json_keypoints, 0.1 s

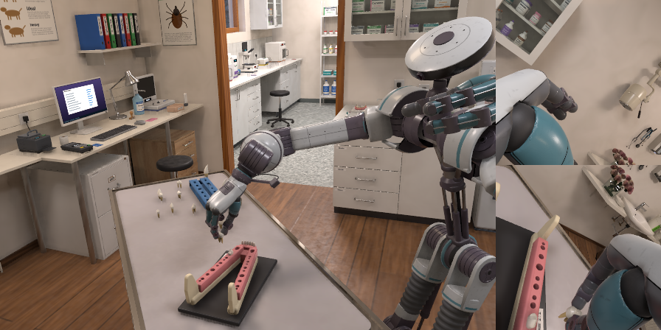R 769 -15 132, 15 -17 -97, 91 41 6, 2, tips 21 42 153, 24 73 155, 9 55 79. L 548 583 599, 91 -34 -22, -38 -91 -17, 119, tips 21 14 152, 30 -130 154, 6 -130 154. Base. Camera 939 1098 740, -22 -92 -33, -97 25 -5
{"right": {"points": [751.7, 5.9, 249.4, 759.3, -19.1, 131.8, 779.0, -10.2, 133.2], "thumb": [21.3, 41.8, 153.2], "index": [24.0, 72.7, 155.1], "middle": [9.0, 55.2, 79.2]}, "left": {"points": [438.8, 624.3, 624.9, 521.7, 520.0, 586.4, 575.0, 646.0, 610.7], "thumb": [21.4, 13.5, 151.9], "index": [29.9, -129.6, 153.6], "middle": [5.8, -130.1, 154.5]}, "base": [0.0, 0.0, 0.000]}

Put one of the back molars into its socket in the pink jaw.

{"right": {"points": [775.7, 40.0, 248.0, 776.9, 11.6, 130.9, 796.7, 14.4, 132.2], "thumb": [22.5, 53.2, 150.4], "index": [25.3, 61.5, 151.9]}, "left": {"points": [438.7, 624.6, 624.7, 521.5, 520.1, 586.4, 575.0, 646.1, 610.7]}, "base": [0.0, -0.2, 0.000]}
